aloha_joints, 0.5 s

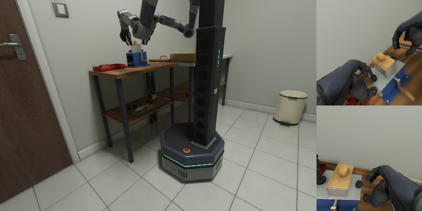R joints 29 36 -65 96 3 -78 67, 558 -89 998, 15 22 -96, 93 -35 7, 37, tips 12 21 124, 24 73 125, 7 74 126, -10 41 60, -22 40 54. L joints 18 28 -30 89 30 -73 1, 558 84 997, -2 -26 -96, -94 32 -7, 38, tips 17 -21 124, 24 -73 125, 6 -75 125, -10 -40 59, -22 -40 54. Torso joints 702. Base. Camera -516 916 950, 64 -67 -37, -74 -67 -6
[0.323, 0.495, -0.523, 1.554, 0.529, -1.270, 0.019, 0.39, 0.017, -0.021, 0.124, 0.024, -0.073, 0.125, 0.006, -0.075, 0.125, -0.010, -0.040, 0.059, -0.022, -0.040, 0.054, 0.514, 0.620, -1.139, 1.676, 0.059, -1.359, 1.163, 0.39, 0.012, 0.021, 0.124, 0.024, 0.073, 0.125, 0.007, 0.074, 0.126, -0.010, 0.041, 0.060, -0.022, 0.040, 0.054, 0.702, 0.000, 0.000, 0.000]

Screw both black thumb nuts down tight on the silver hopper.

[0.445, 0.251, -0.492, 2.045, 0.292, -1.519, 0.227, 0.52, 0.015, -0.016, 0.124, 0.024, -0.079, 0.125, 0.006, -0.078, 0.125, -0.010, -0.040, 0.065, -0.021, -0.039, 0.060, 1.017, 0.499, -1.250, 2.069, 0.379, -1.425, 0.632, 0.51, 0.015, 0.015, 0.124, 0.024, 0.078, 0.125, 0.007, 0.080, 0.126, -0.010, 0.040, 0.066, -0.021, 0.038, 0.059, 0.702, 0.000, 0.000, 0.000]
